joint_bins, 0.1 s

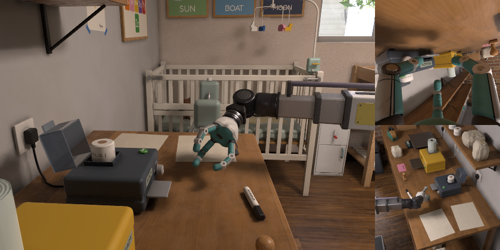R joints 13 54 82 62 -72 -132, 745 52 78, 49 75 -45, -49 66 57, 65, tips 0 -41 147, 35 20 147, -35 20 147. Torso joints 563. Camera 722 811 408, 8 -95 -30, -100 -8 -1

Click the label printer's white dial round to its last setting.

128 128 128 128 128 128 118 128 128 128 128 128 128 128 128 128 128
